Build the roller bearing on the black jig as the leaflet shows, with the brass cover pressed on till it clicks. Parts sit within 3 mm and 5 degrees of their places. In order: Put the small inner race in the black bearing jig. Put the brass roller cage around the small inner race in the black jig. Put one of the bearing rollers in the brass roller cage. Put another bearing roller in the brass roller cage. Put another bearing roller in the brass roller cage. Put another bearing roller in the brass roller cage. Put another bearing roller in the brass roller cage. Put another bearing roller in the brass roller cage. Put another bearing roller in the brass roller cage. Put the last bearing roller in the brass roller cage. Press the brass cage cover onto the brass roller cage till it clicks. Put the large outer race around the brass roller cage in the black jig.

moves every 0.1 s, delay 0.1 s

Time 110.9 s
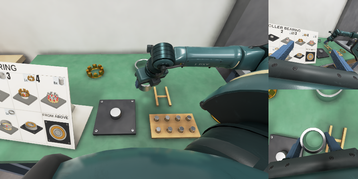C548 R508602348483591539591500541065e592553324 L399547247541507591591498459110e417595160 E469548

R457501464500487500500
R458503465500487501500
R459508466500488501500
R463512469500490500500e459517509
R475514478500493500500
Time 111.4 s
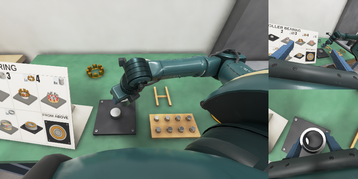C548 R485604330474591534580500561065e570565333 L399547247541507591591498459110e417595160 E469548

R489513490
R497509497499499500500
hold
hold
R501499499
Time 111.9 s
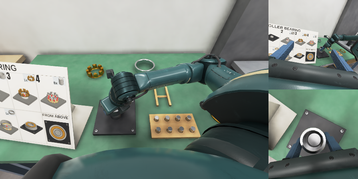C548 R478610324473591531575500566065e562569334 L399547247541507591591498459110e417595160 E469548

hold
R501501499
R500504499
R500505498
R500506498
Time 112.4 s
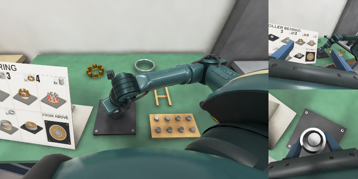C548 R478611323473591531575500566065e563569334 L399547247541507591591498459110e417595160 E469548

R501508499
R501511500
R501513500
R500513499
R500507499
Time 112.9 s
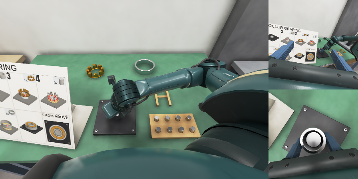C548 R478616323473591531576500566065e563572332 L399547247541507591591498459110e417595160 E469548

hold
hold
R500501500500499500519
hold
hold
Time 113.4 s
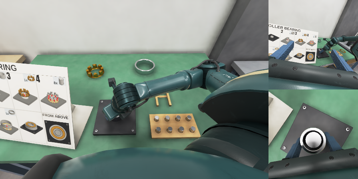C548 R478618323472591531575500566071e564572332 L399547247541507591591498459110e417595160 E469548

hold
R500495500
R500488500
R499476502500501500500
R499462506
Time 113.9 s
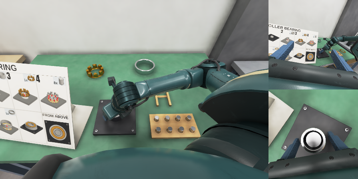C548 R478616323472591531575500566084e564572332 L399547247541507591591498459110e417595160 E469548

R496461518501503501526
R494473536501506501500
R490486549501507501500
R485495552502508501500e492491505
R481499551503508501500
